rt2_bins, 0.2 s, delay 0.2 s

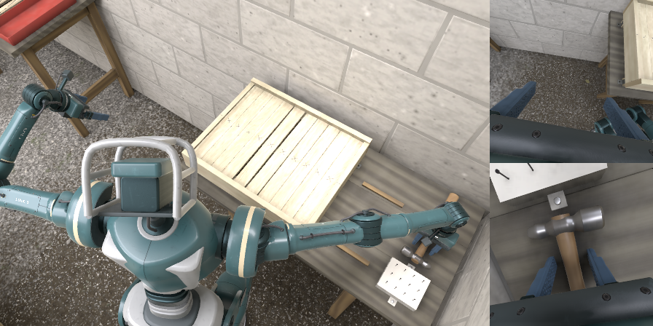R 248 -766 13, -15 8 -99, 46 89 0, 50. L 420 390 302, 51 -28 -81, -49 -87 -1, 110. Base. Camera -266 -315 1287, 49 14 -86, 20 -98 -5

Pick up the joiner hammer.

0 128 128 128 128 128 128 232 128 128 128 128 128 128 0 128 128 128
